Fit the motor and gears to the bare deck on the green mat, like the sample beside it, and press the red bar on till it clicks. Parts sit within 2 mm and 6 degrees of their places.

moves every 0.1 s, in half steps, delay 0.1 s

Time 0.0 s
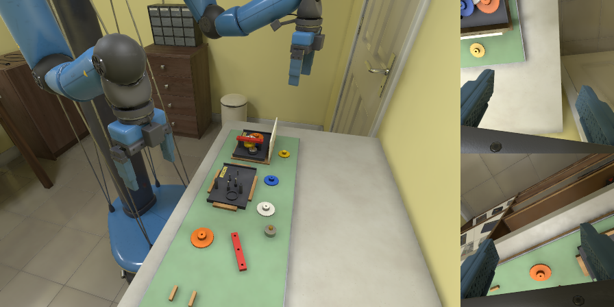C537 R459589349500600500554500584094e398551396 L554569429500600500554500584094e489536469

hold
B503501506
B509504521
R503500501 B516507538
B521510549
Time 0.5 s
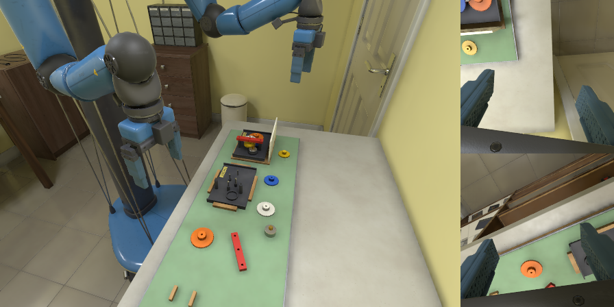C537 R466589351501600500550500586094e402551396 L557568436501600500550500586094e491536472

B523511552
B520509545
B514506531
B505503514
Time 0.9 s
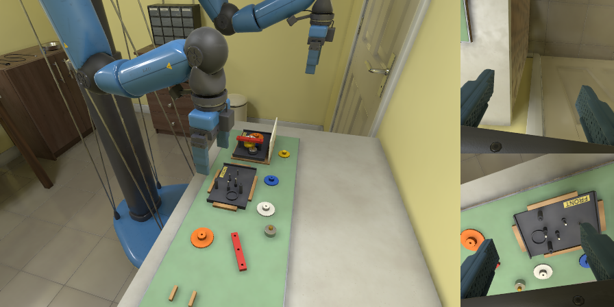C537 R494589361499600500537500593094e422551396 L572570458499600500537500593094e499536484

hold
hold
hold
hold
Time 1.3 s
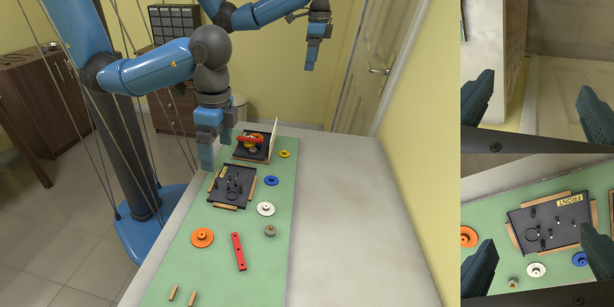C537 R493589362500600500536500593094e425551397 L570569460500600500536500593094e500536486

hold
hold
L498498501
hold
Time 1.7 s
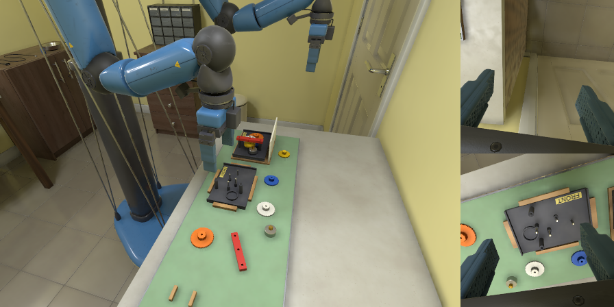C537 R495589362500600500536500593094e425551397 L572570461500600500536500593094e500536486

hold
R506504489500492500460
R518512477500484500460
R532518462500476500460
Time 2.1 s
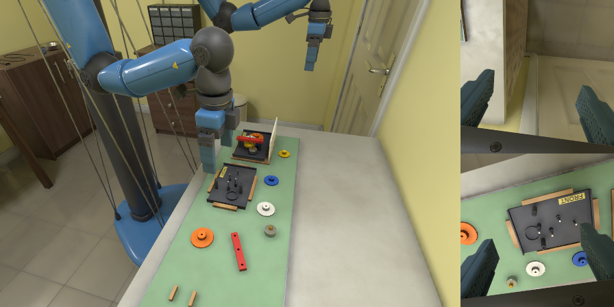C537 R495590360500600500532500595094e426551396 L570569460500600500536500593094e500536486

R538522451500470500500
R539524444500466500460
R537526445499464498465
R537526445499462498500
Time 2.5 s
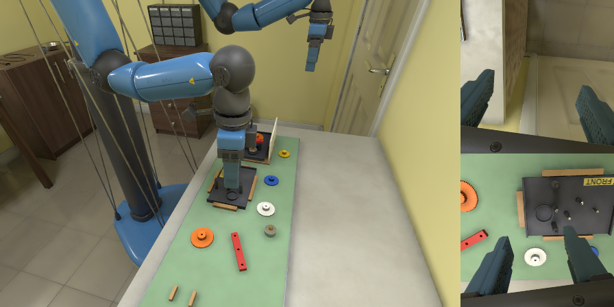C537 R504595349500600501509499600051e434549390 L571569460500600500536500593094e500536486

R539524444497462499500
R541524443497464499500
R542524445500464500500
R539524449500466500500
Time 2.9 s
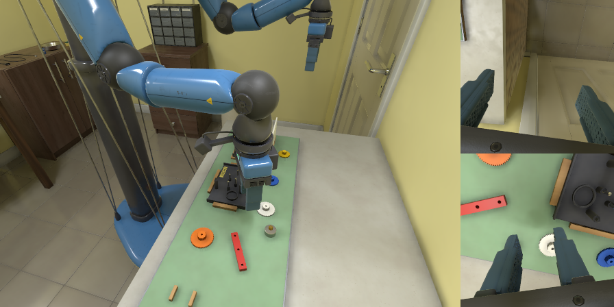C537 R512601337500600500480500598038e444543382 L571569460500600500536500593094e500536486

R533520455499470498500
R523514468499480498500
R513508479497488499500
R507502491497492499500
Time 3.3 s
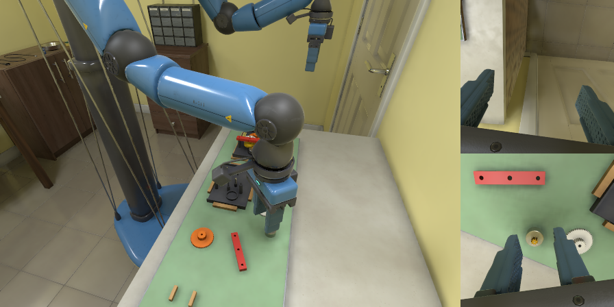C537 R519605328500600501461499592038e454536374 L571569460500600500536500593094e500536486

hold
R500498500500500500500
hold
hold
R500502500500494500500
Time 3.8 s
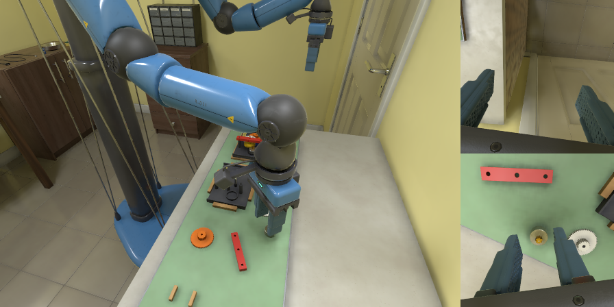C537 R519605327500600500459500591038e455535373 L571569460500600500536500593094e500536486

R500502500500488500500
R500502500500480500500
R501504502500474500500
R501506502500474500500
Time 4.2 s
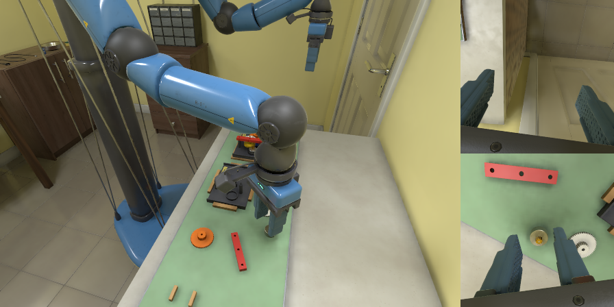C537 R520606327500600500451500587038e455535373 L571569460500600500536500593094e500536486

R500506500500478500500
R502514499500486500500
R502526499
R500528500
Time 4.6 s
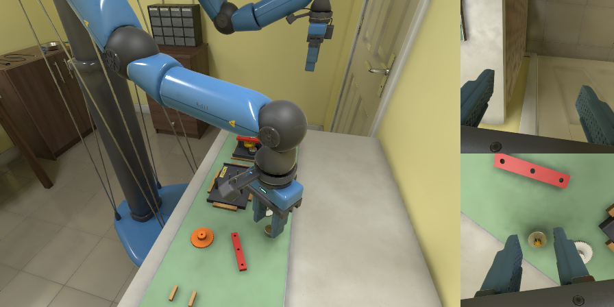C537 R520608327500600500437500578038e456534372 L571569460500600500536500593094e500536486

R498524501
R498514501
hold
hold
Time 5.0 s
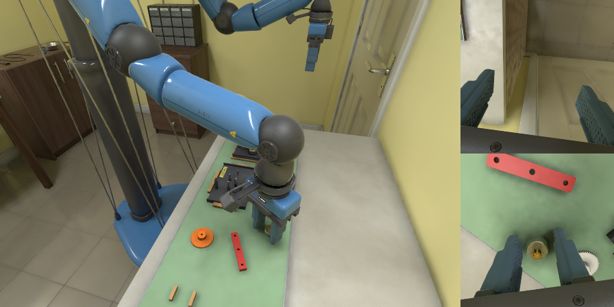C537 R520614327500600500437500578038e457533372 L571569460500600500536500593094e500536486

R500498500500500500476
R500500500
hold
hold
hold
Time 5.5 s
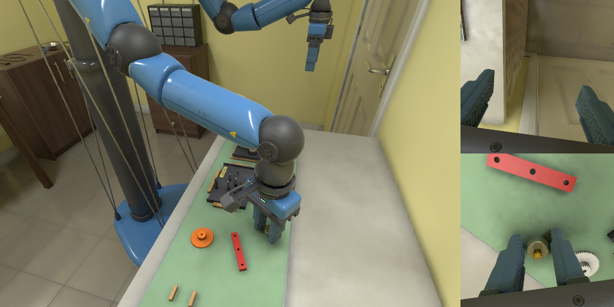C537 R520614327500600500437500578025e457533372 L571569460500600500536500593094e500536486

hold
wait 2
R500482500
R497464503500498500500
R490460513500492500500
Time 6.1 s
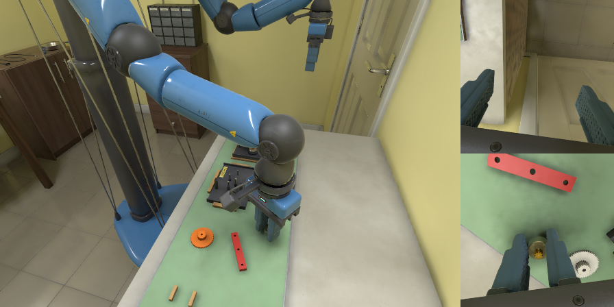C537 R520612327500600500437500578023e457533372 L571569460500600500536500593094e500536486

R482464523500484500500
R470476537500474500500
R463486546500468500500
R462492549501466502500
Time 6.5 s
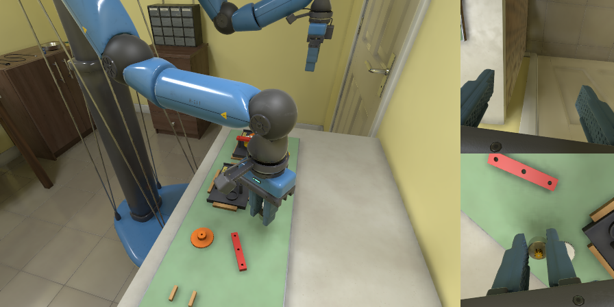C537 R516604332500600500428501570023e450539377 L571569460500600500536500593094e500536486

R463492551501466502500
R462492549502466499500
R462492549502466499500
R467494545501470502500
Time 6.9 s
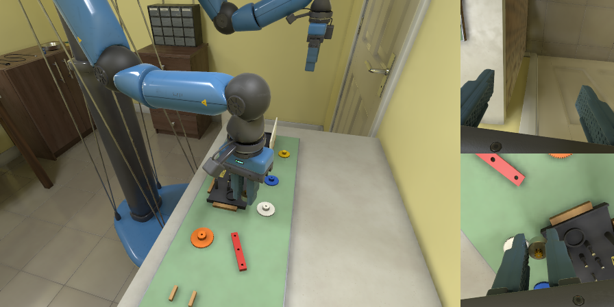C537 R508602343500600500413501548023e440546386 L571569460500600500536500593094e500536486

R472494536501474502500
R479494527500482500500
R486496519500488500500
hold
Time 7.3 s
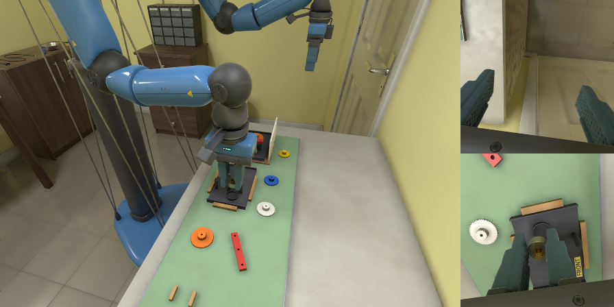C537 R501601351500600500405500530023e432549392 L571569460500600500536500593094e500536486

hold
hold
hold
R500520500
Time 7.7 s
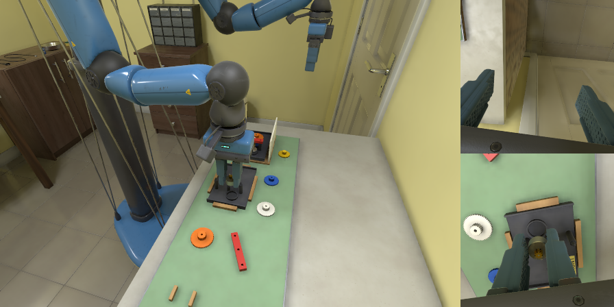C537 R501601352500600500404500528023e432550392 L571569460500600500536500593094e500536486

R500540500
R501544497
R501538497
R502528499
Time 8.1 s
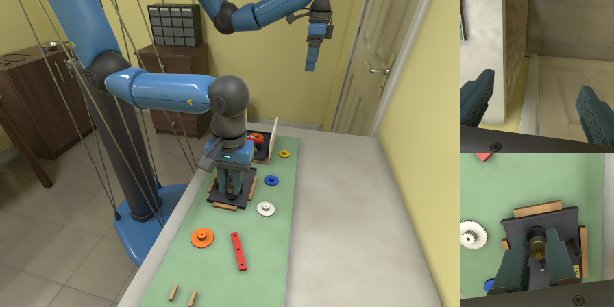C537 R501608352500600500404500528023e432549392 L571569460500600500536500593094e500536486

R500518500
hold
hold
R500502500500500500510
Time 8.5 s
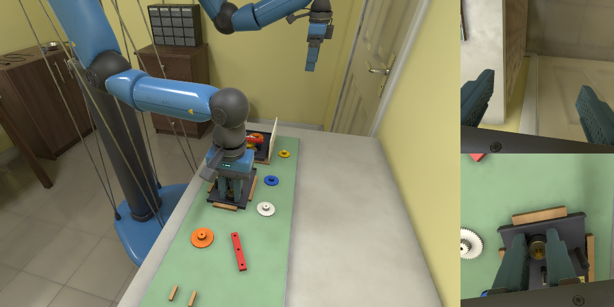C537 R501612352500600500404500528023e432549392 L571569460500600500536500593094e500536486

R500502500500500500506
hold
hold
hold
hold
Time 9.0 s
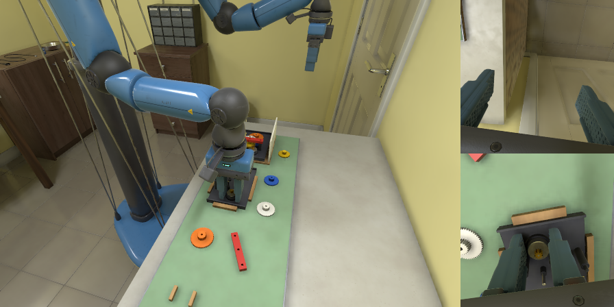C537 R501613352500600500404500528033e432549392 L571569460500600500536500593094e500536486

R498496501
R497480499
R495468493
R483470470500508500500
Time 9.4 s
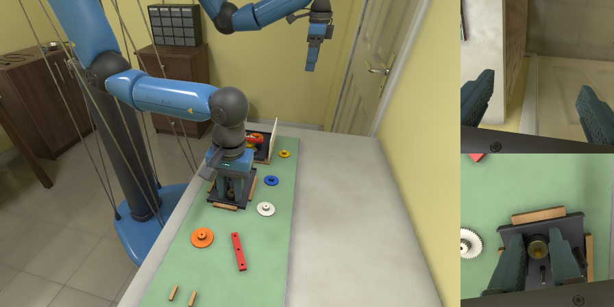C537 R501611352500600500404500528029e431550392 L571569460500600500536500593094e500536486

R467480444500516500500
R458490427500522500500
R454496422500522500500
R456496428500520500500
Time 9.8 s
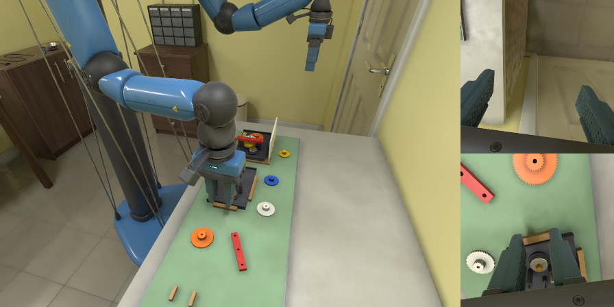C537 R494606341500600500408500538029e430549389 L571569460500600500536500593094e500536486

R463498440500518500500
R473498457498512501500
R484498472498508501500
R492498486
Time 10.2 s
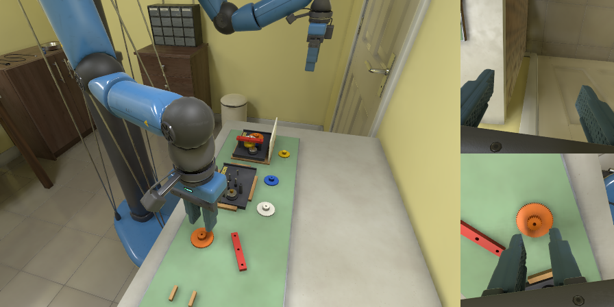C537 R486606328501600500413500550029e430549385 L571569460500600500536500593094e500536486

hold
hold
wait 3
R503500501
hold
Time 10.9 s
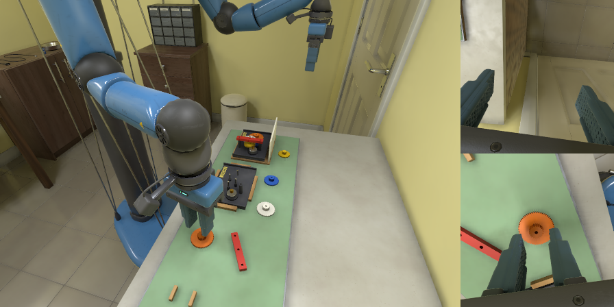C537 R485606326500600500414500551029e430548384 L571569460500600500536500593094e500536486

hold
hold
R500516500
R500532500
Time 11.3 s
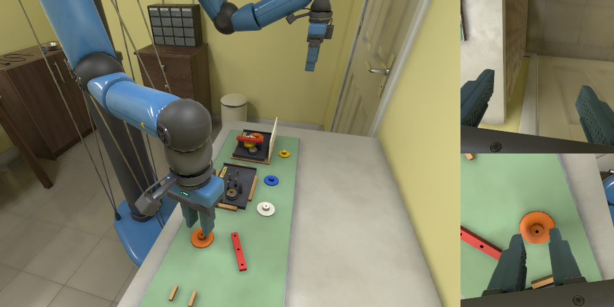C537 R486606326500600500414500551029e430548384 L571569460500600500536500593094e500536486

R500534500
R499528498
R498516501
R498504501
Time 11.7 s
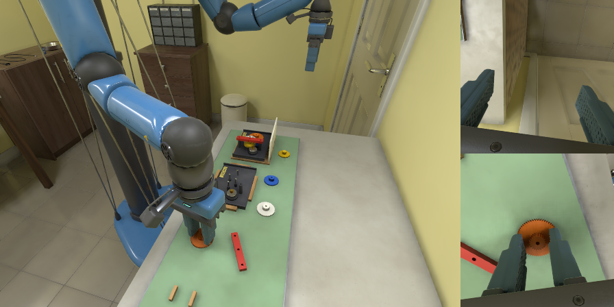C537 R486613326500600500414500551029e430548383 L571569460500600500536500593094e500536486

hold
R500498500500500500479
hold
R500500500
hold
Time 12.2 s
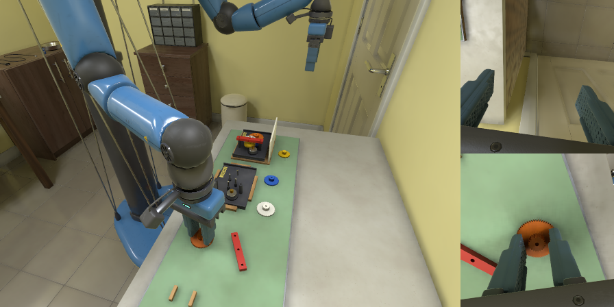C537 R485613326500600500414500551022e430548383 L571569460500600500536500593094e500536486

hold
hold
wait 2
R500482500
R501460502
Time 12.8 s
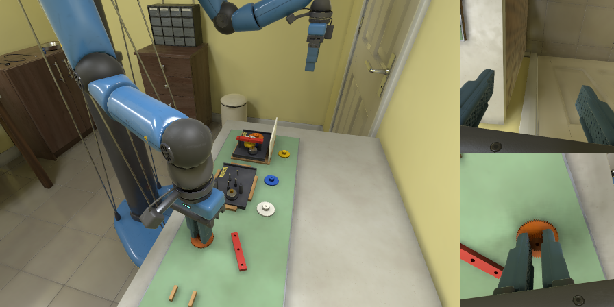C537 R485613326500600500414500551015e430548383 L571569460500600500536500593094e500536486

R505448517500502500500
R512448534500506500500
R526464561501510502500
R536484585501514502500
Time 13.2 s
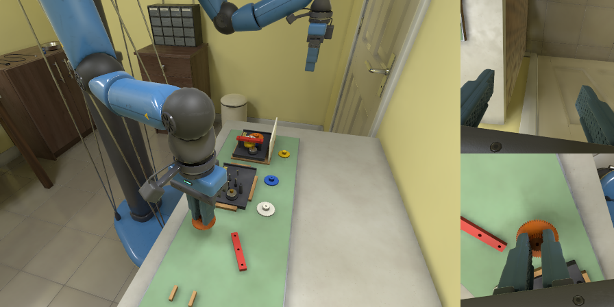C537 R488602331501600499416501554015e430549386 L571569460500600500536500593094e500536486

R538496595500514500500
R541500596502514499500
R539500596502516499500
R538498595502516499500
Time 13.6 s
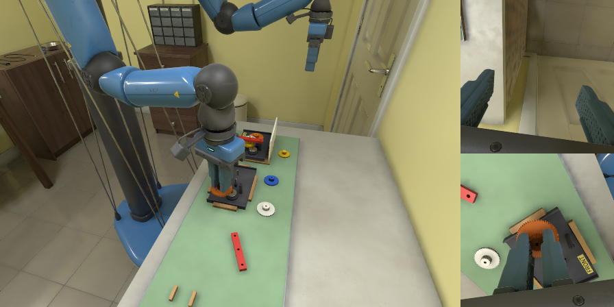C537 R497601352500600499422500563015e429550393 L571569460500600500536500593094e500536486

R535500587502514499500
R532500575502512499500
R524500555502508499500
R515498535500506500500
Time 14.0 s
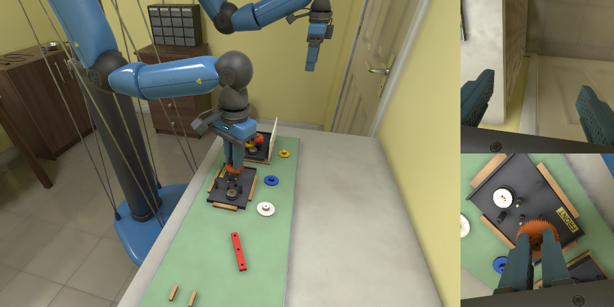C537 R504601370500600500429500571015e429551397 L571569460500600500536500593094e500536486

R508498518
hold
hold
R499500498
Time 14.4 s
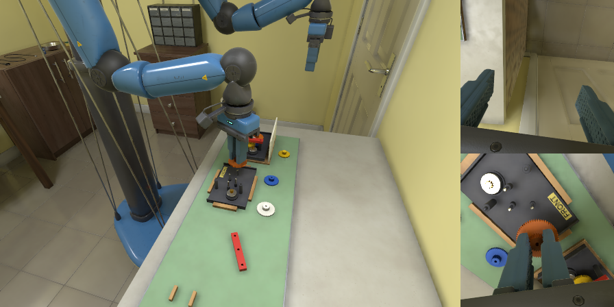C537 R506601374500600500431500572015e430550398 L571569460500600500536500593094e500536486

hold
hold
R500516500
R500530500
R500530500
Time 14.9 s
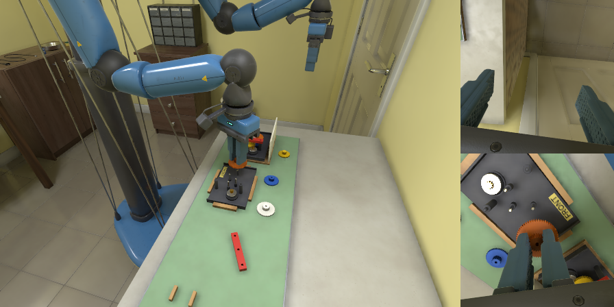C537 R506602373500600500431500572015e430550398 L571569460500600500536500593094e500536486

R500524500
R500520500
R500518500
R500520500
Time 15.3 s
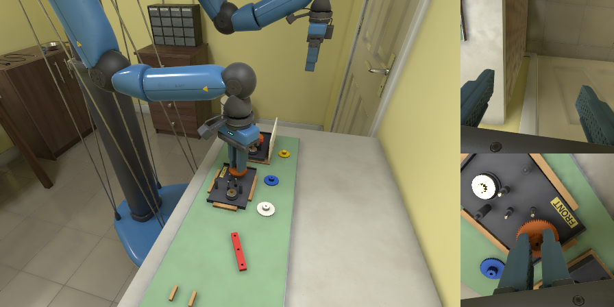C537 R506608373500600500431500572015e430550398 L571569460500600500536500593094e500536486

R500520500
hold
R500502500
hold
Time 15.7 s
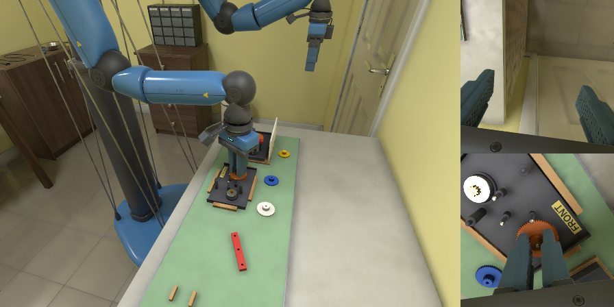C537 R506612373500600500431500572015e430550398 L571569460500600500536500593094e500536486

hold
R498500501500500500510
R498500501500500500506
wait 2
R500500500
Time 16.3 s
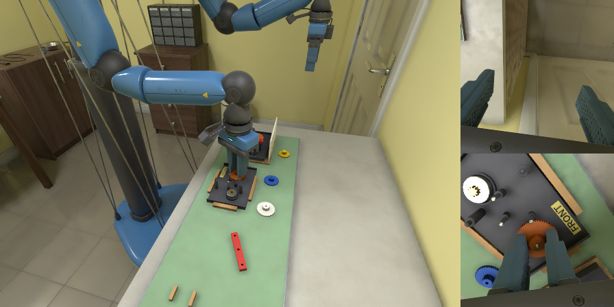C537 R506612373500600500431500572021e430551398 L571569460500600500536500593094e500536486

hold
R502488499
R501468497
R509460481
R523464453500504500500
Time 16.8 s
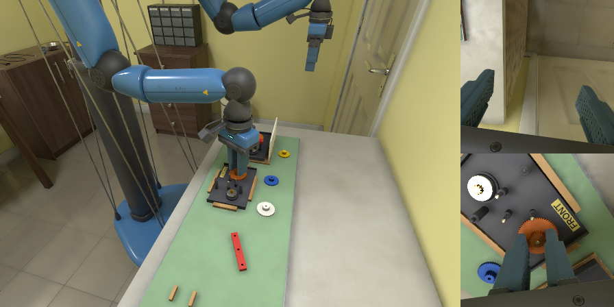C537 R506609373500600500431500572021e430551398 L571569460500600500536500593094e500536486

R538474427502508499507
R545486413500508500500
R546494410500508500500
R543498418500508500500
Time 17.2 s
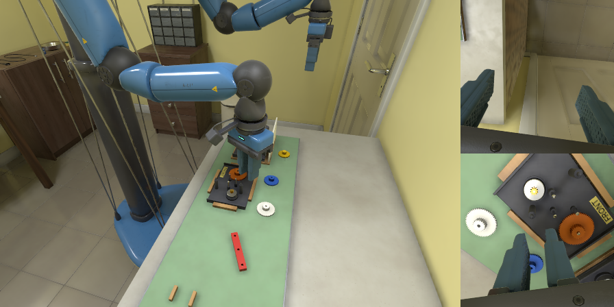C537 R513603359500600500434500575021e440547391 L571569460500600500536500593094e500536486

R534506438
R519516463
R508516483497502499500
hold
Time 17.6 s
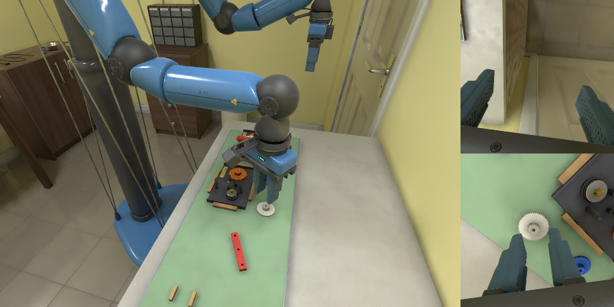C537 R521605345500600501437499577028e451541382 L571569460500600500536500593094e500536486

R500500500
R498500501500500500500
hold
R500508500
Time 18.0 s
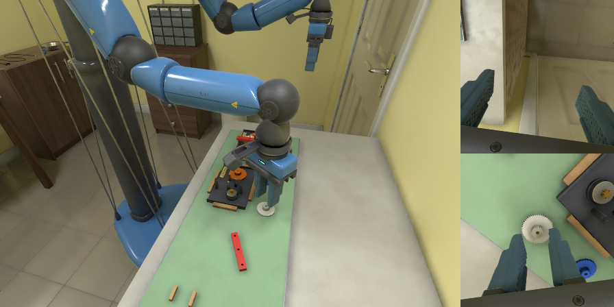C537 R521606344500600500437500578028e451540382 L571569460500600500536500593094e500536486

R501524502
R501534502
R501532502
R500522500
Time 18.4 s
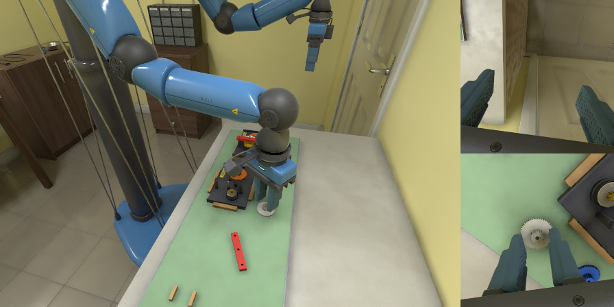C537 R521611344500600500437500578028e452540382 L571569460500600500536500593094e500536486

R498510501
hold
hold
R500500500500500500479
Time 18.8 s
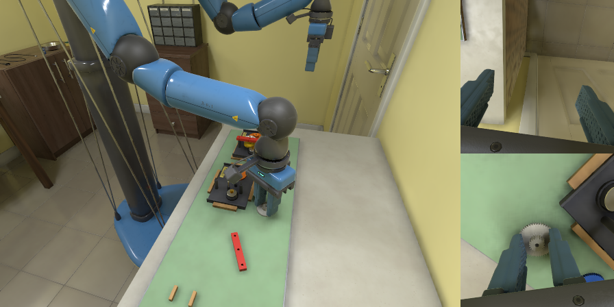C537 R521614344500600500437500578028e452540382 L571569460500600500536500593094e500536486

R500500500
hold
hold
hold
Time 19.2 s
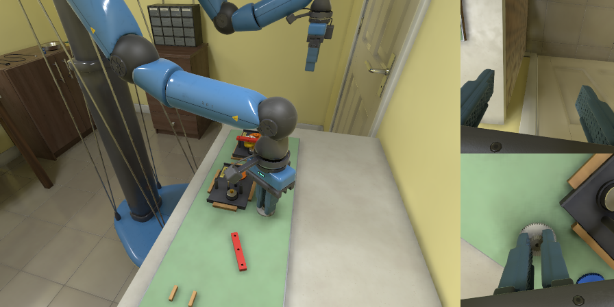C537 R521614344500600500437500578014e452540382 L571569460500600500536500593094e500536486

hold
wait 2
R500482500
R498464501
R495450504
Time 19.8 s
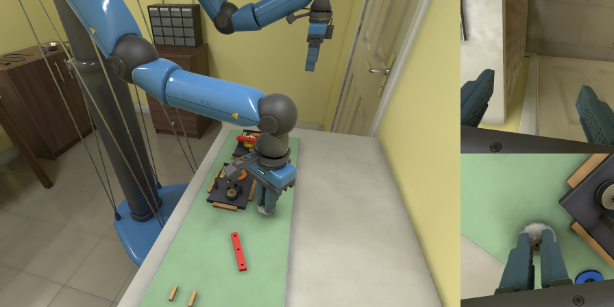C537 R521611344500600500437500578014e452540382 L571569460500600500536500593094e500536486

R489444511
R472454532500502500500
R453476553
R443492566501504502500
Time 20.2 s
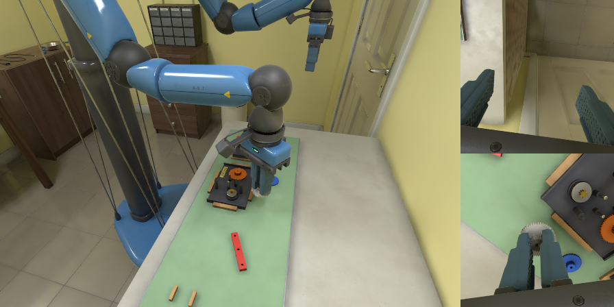C537 R517601349500600499438501578014e447543385 L571569460500600500536500593094e500536486

R440500569503506501500
R444504563
R452506555500502500500
R465504539
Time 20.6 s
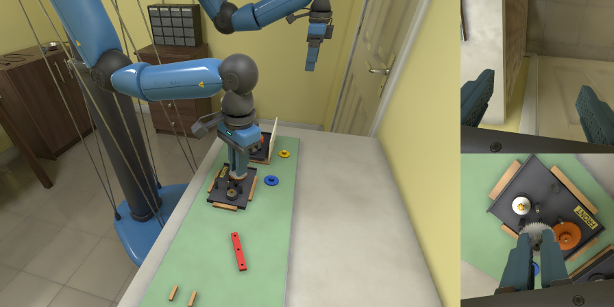C537 R505601363500600500440500580014e433549394 L571569460500600500536500593094e500536486

R478502525501502502500
R490502513
hold
R500500500
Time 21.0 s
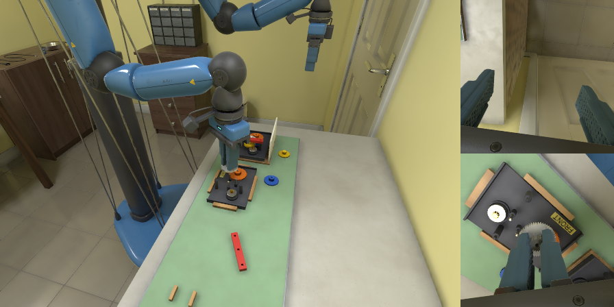C537 R500601368500600500441500581014e427551398 L571569460500600500536500593094e500536486

hold
R500502500
R500512500
R500524500
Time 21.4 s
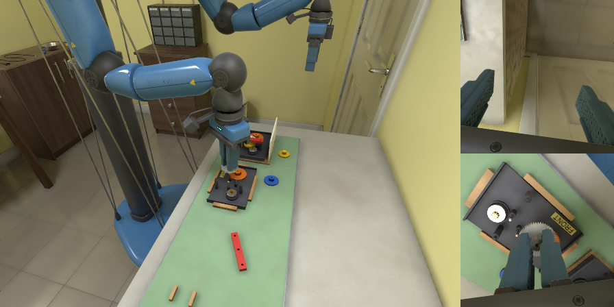C537 R500602368500600500441500581014e427551398 L571569460500600500536500593094e500536486

R500526500
R500522500
R500518500
R500516500
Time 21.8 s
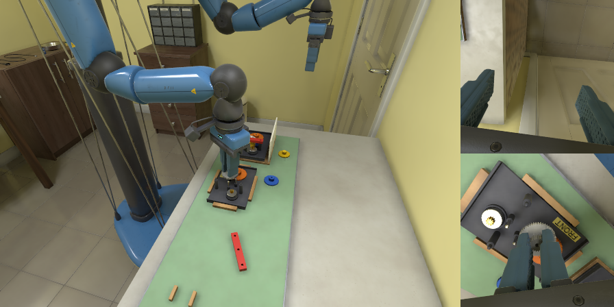C537 R500607368499600500441500581014e427551398 L571569460500600500536500593094e500536486

R500522500
R500524500
R500512500
hold
